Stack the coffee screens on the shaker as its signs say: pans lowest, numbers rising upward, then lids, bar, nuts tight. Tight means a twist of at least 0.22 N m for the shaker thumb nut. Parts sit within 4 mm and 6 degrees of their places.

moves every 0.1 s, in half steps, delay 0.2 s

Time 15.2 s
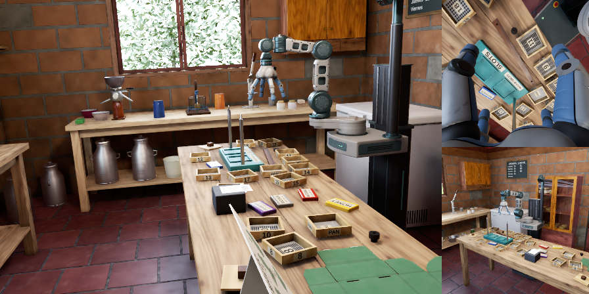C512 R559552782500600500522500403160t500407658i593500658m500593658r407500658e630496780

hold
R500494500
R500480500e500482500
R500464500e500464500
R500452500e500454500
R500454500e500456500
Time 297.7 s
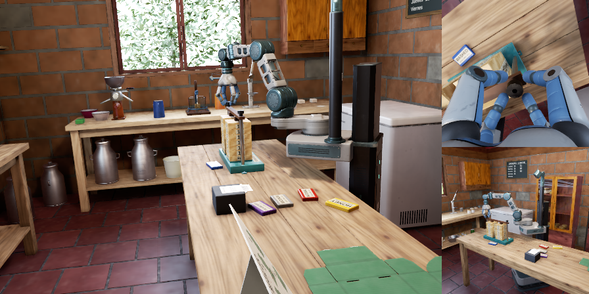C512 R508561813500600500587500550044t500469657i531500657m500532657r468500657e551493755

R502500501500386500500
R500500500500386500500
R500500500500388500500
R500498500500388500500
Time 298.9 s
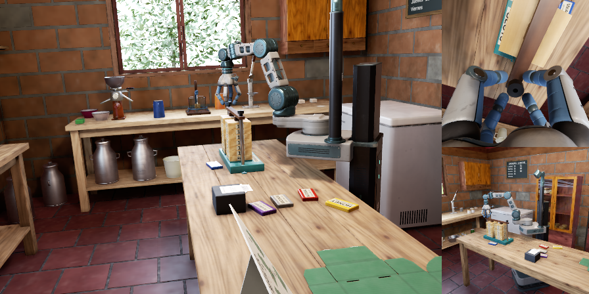C512 R508561813500600500402500518044t500469657i532500657m500532657r468500657e556490759

R502500501500388500500
R500500500500388500500
R498498499500386500500
R500500500502386501500
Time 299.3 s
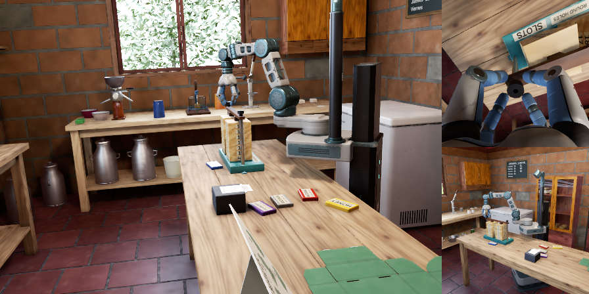C512 R508561813500600500419499441044t500469657i532500657m500532657r468500657e557490760

R502500501502388501500
R500500500500388500500
R500500500500388500500
R500500500500388500500
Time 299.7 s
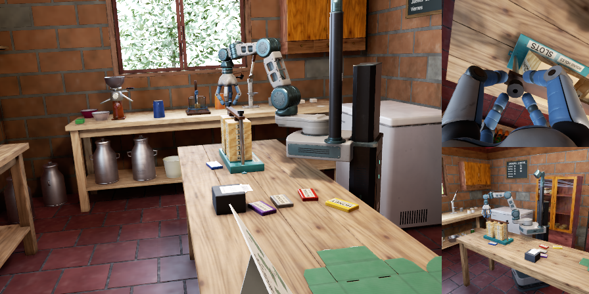C512 R508561813500600500487500401044t500469657i532500657m500532657r468500657e560489762

R500500500500394500500
R500498500500432500500
R500500500500474500500
hold
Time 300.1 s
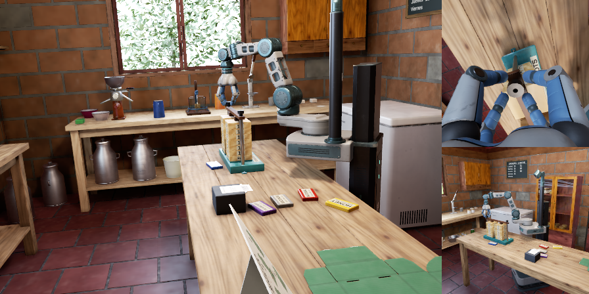C512 R508561813500600500559500419044t500469657i532500657m500532657r468500657e562489765

hold
hold
R500500500500502500500t500505500i495500500m500491500r509500500
R500502500500506500500
R500502500500514500500t500505500m500495500r504500500
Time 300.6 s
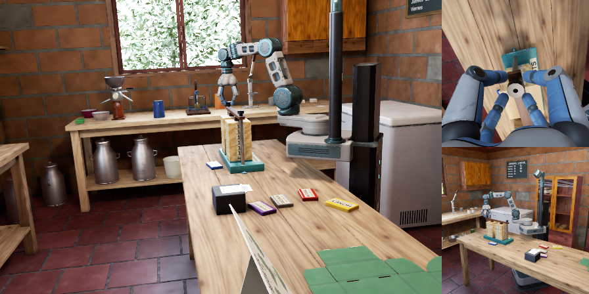C512 R508561813500600500563500422044t500469657i532500657m500532657r469500657e562489766

R502502501500528500500t500505500i495500500m500496500r504500500
R500500500500562500500t500504500i495500500e491498489
R500498500500592500500t500502499i496500499m500496499r504500499
R498500499500608500500t500506497i490500495m500489495r511500495
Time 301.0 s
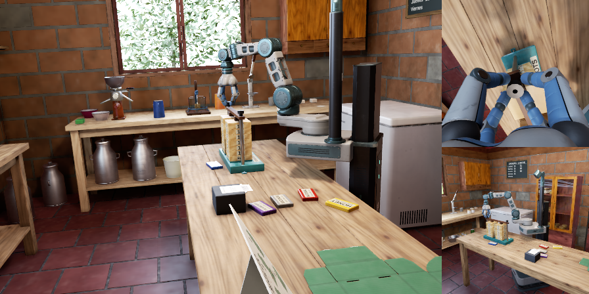C512 R508561813500600500550500413030t500475657i526500657m500524657r475500657e562489765

R500500500500612500500t500510495i484500492m500483492r517500492
R500498500500614500500i486500493r515500493
R500498500500614500500t500510495i485500492m500483491r517500492
R500498500500612500500t500511495i484500492m500482491r517500491
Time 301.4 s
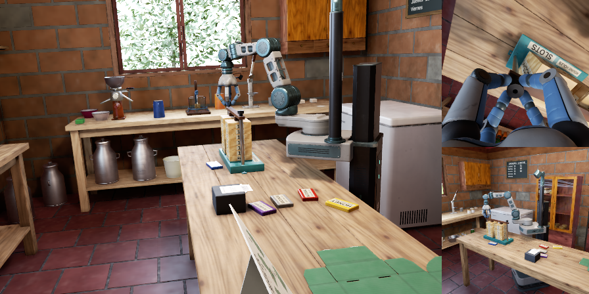C512 R508561813500600500475500403025t500477656i522500656m500521657r478500656e560489763

R500498500500612500500
R502498501500612500500i483500491m500481490r518500490
R502496501500614500500t500511495
R500496500498614499500
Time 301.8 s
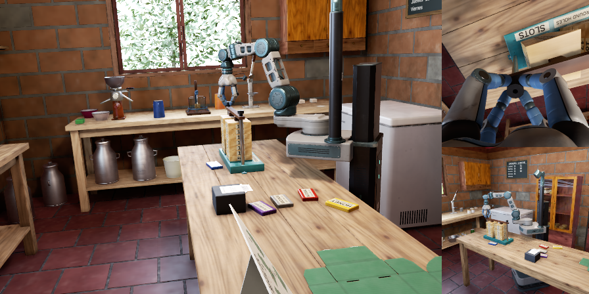C512 R508561813499600500413500451024t500478656i522500656m500521656r479500656e558490761

R500496500498612499500i482500491
R500496500500612500500
R501496498500612500500e486506485
R501496498500612500500
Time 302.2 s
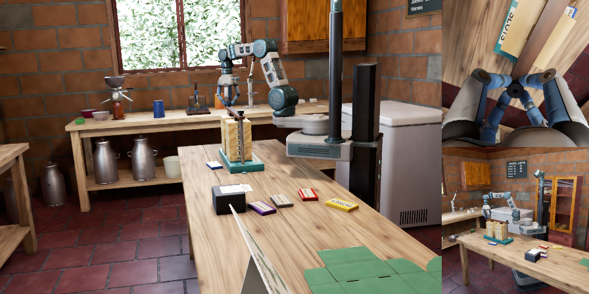C512 R508561813500600500404500530024t500478656i522500656m500521656r479500656e556490759

R501496498500614500500
R500496500500614500500
R500496500500612500500
R500496500500612500500
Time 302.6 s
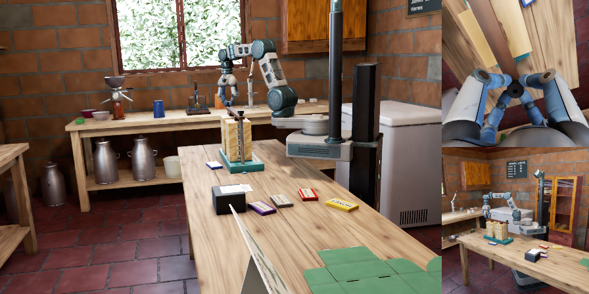C512 R508561813500600500456500590024t500478656i522500656m500521656r479500656e553491757

R500496500500612500500
R500496500500614500500
R500496500500614500500
R500496500500612500500
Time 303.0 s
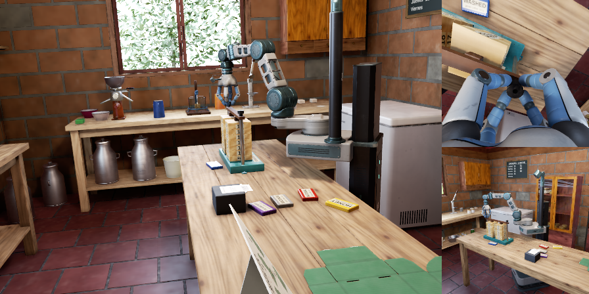C512 R508561813500600500534500594024t500478656i522500656m500521656r479500656e552492756

R500496500502612501500
R498496499502612501500
R498496499499614502500
R500496500499614502500i483499491m501480489r519499490
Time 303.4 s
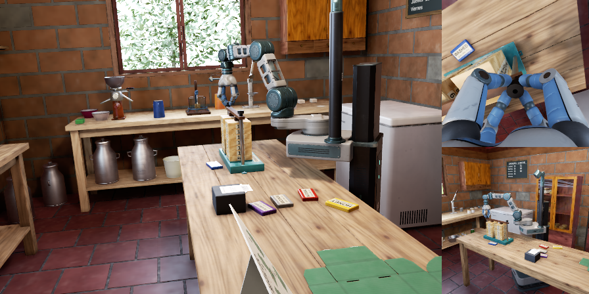C512 R508561813500600500592500540024t500478656i522500656m500521656r479500656e551493755

R500496500500612500500
R500496500500612500500
R500496500500606500500
R500496500500568500500
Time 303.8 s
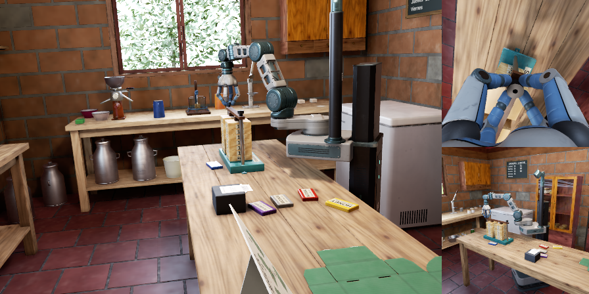C512 R508561813500600500592500461024t500478656i522500656m500521656r479500656e550494754

R499496502500526500500
hold
hold
R500496500502498501500t500508496i487499493m501485492r514499493
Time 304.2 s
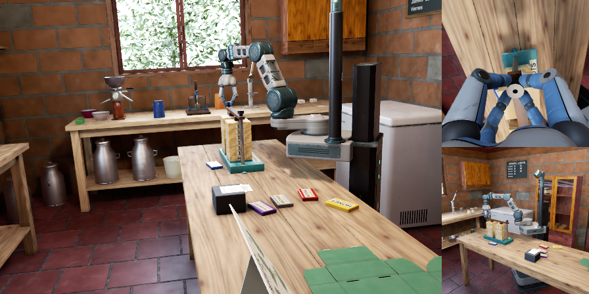C512 R508561813500600499569500428024t500478656i522500656m500521656r479500656e550494754

R500496500502494501500t500503499i495500498m500495498r505500498
R500496500500484500500t500499500i501500500m500501500r499500500
R499496502500470500500t500497500i503500500m500503500r497500500
R499496502500438500500t500495500i505500500m500505500r495500500
R500498500500408500500t500493500i508500500m500508500r492500500
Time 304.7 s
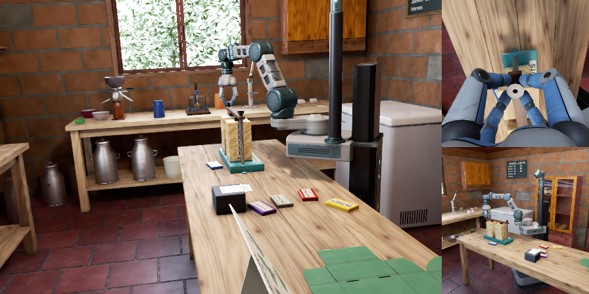C512 R508561813500600500572500431027t500477656i523500656m500522657r478500657e550494754

R502502501500392500500t500494501i506500501m500508500
R500502500500388500500i504500501m500505501r495500501
R501500498500386500500t500498501e500500500
R501500498500386500500
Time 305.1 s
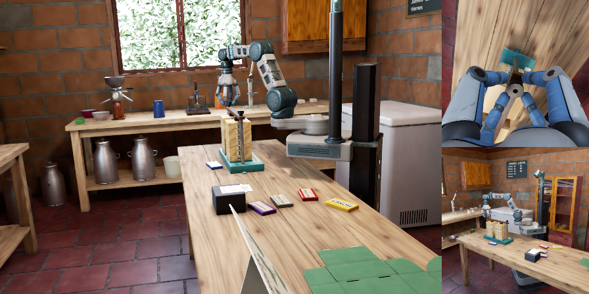C512 R508561813500600500598500482041t500470657i530500657m500530657r470500657e550493755

R501500498500388500500i501500500
R502500501500388500500
R499500502500386500500
R500500500500386500500
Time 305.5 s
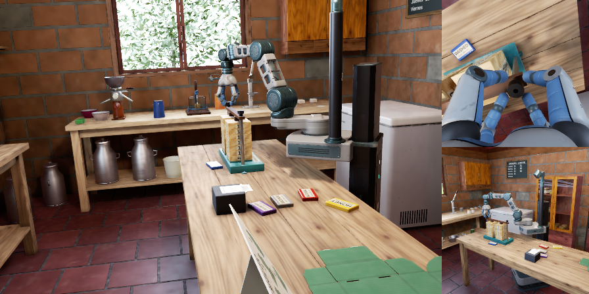C512 R508561813500600500581500559045t500468657i531500657m500532658r468500657e551493755

R500498500500388500500
R500500500500388500500
R500500500500388500500
R500500500500388500500
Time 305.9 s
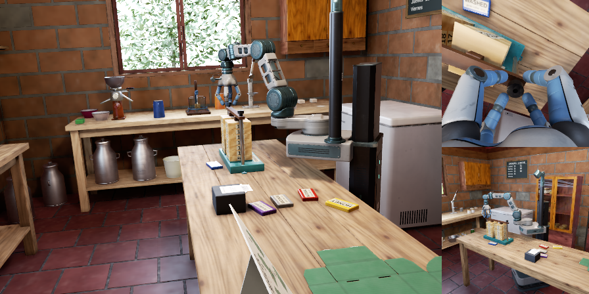C512 R508561813500600500513500599045t500468658i532500657m500532658r468500658e552492756

R500500500500386500500
R500500500500386500500
R500500500500388500500
R500498500500388500500
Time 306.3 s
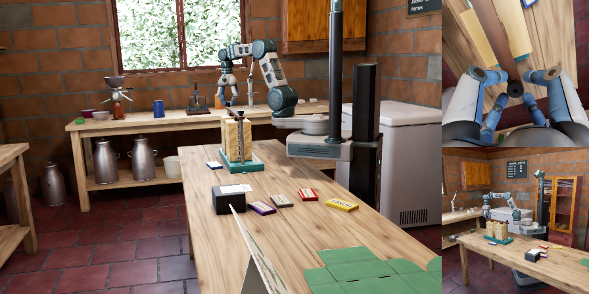C512 R508561813500600500437500577045t500468658i532500657m500532658r468500658e554491757

R500498500500388500500
R500500500500388500500
R500502500500386500500
R502500501502386501500
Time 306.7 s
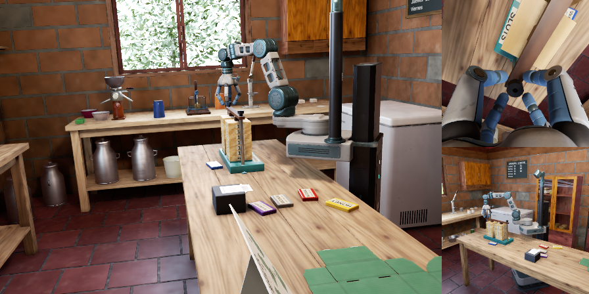C512 R508561813500600500400500507045t500468658i532500657m500532658r468500658e556490759

R502498501502388501500e506498502
R500498500500388500500
R498500499500388500500
R500502500500388500500
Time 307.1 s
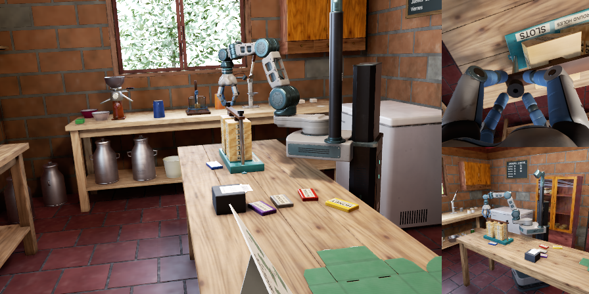C512 R508561813500600500426500433045t500468658i532500657m500532658r468500658e558490761

R502500501500388500500
R500500500500386500500
R500500500500386500500
R500500500502394501500
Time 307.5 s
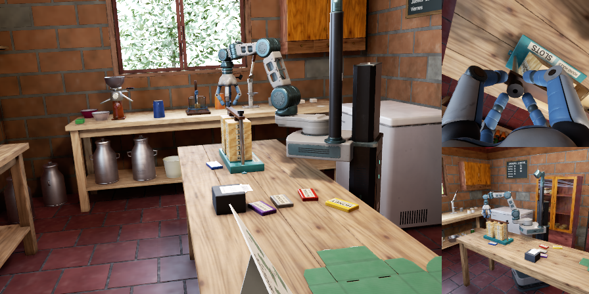C512 R508561813500600500498500400045t500468658i532500657m500532658r468500658e559489763

R500500500502432501500
R500500500500474500500
hold
hold
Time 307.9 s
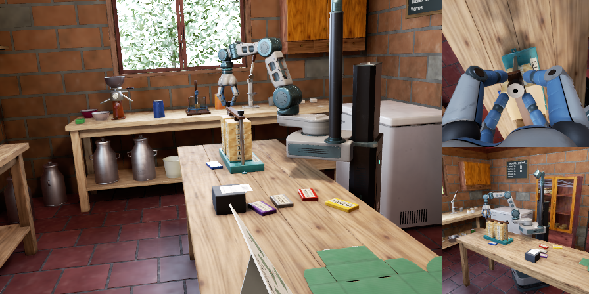C512 R508561813500600500562500422045t500468658i532500657m500532658r468500658e562489765

R500500500500504500500t500505500i495500500m500494499r505500500
R500500500500506500500i491500500
R500502500500514500500t500505500i496500500m500494500r505500500
R500500500500528500500t500505500i496500500m500495500r505500500
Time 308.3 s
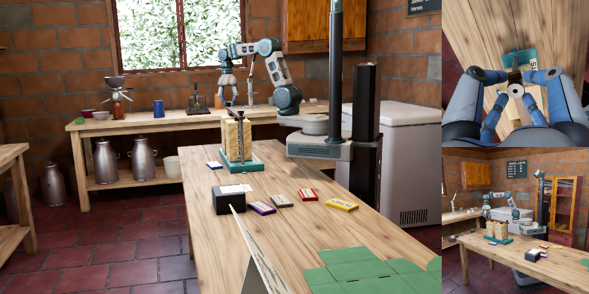C512 R508561813500600500563500422043t500469658i531500657m500531658r469500658e562489765

R500500500500562500500t500504500i497500500m500496500r505500500
R500500500500594500500t500506498i491500497m500492497r509500497
R500500500500610500500t500502500i498500500m500498500r502500500
R500500500500612500500t500505498i494500497m500493497r507500497
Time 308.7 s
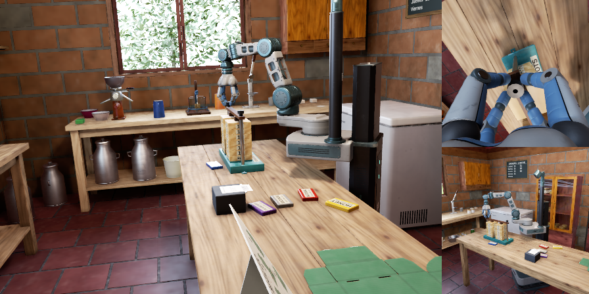C512 R508561813500600500543500410030t500476658i525500657m500525657r475500658e561489764

R500500500500612500500t500509496i488500494m500487494r513500494
R500500500500612500500t500510495i486500493m500485493r515500493
R500498500500614500500t500508496i489500495m500488494r512500494
R500498500500614500500t500507497m500488495e484502484
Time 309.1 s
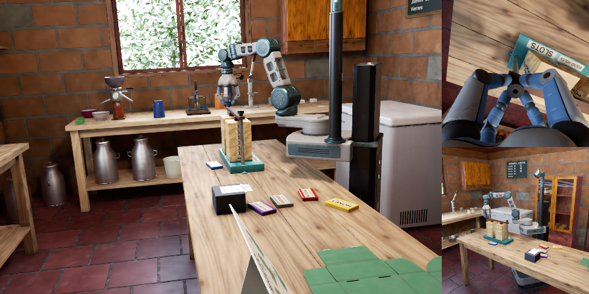C512 R508561813500600500466500406026t500478657i522500656m500522657r478500657e559489762

R500498500500612500500
R500498500500612500500i489500495
R500498500500614500500
R500498500500614500500
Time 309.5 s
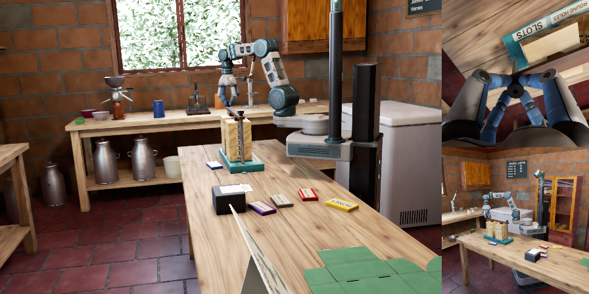C512 R508561813500600500408500460025t500478657i522500656m500522657r478500657e556490760

R500498500500612500500
R500498500500612500500
R500498500500614500500
R500498500500614500500
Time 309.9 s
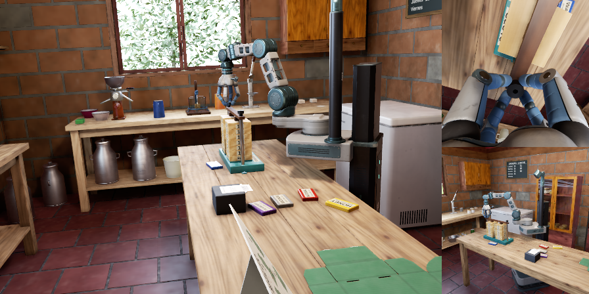C512 R508561813500600500408500539025t500478657i522500656m500522657r478500657e555490758

R500498500500612500500
R500498500500612500500
R500498500499612502500
R500498500499614502500
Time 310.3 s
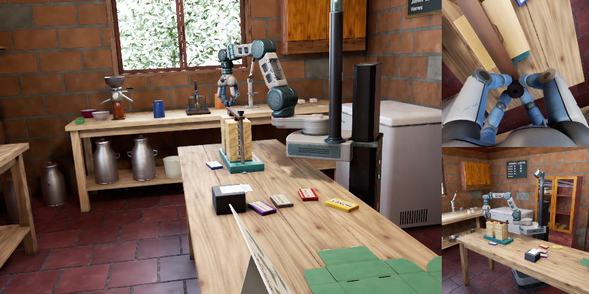C512 R508562813500600500465500594025t500478657i522500656m500522657r478500657e553491757

R500498500500614500500
R500498500500614500500
R500498500500612500500
R500496500500612500500
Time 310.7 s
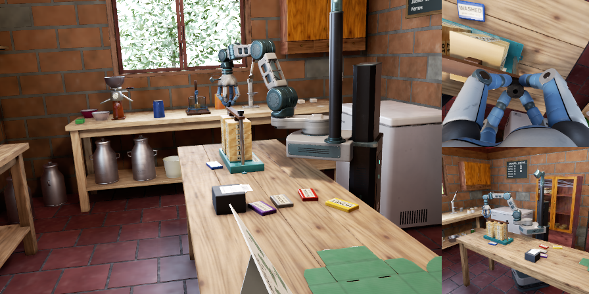C512 R508562813500600500544500590025t500478657i522500656m500522657r478500657e552492756

R500496500500612500500
R500498500500614500500
R500498500500614500500
R500496500500614500500
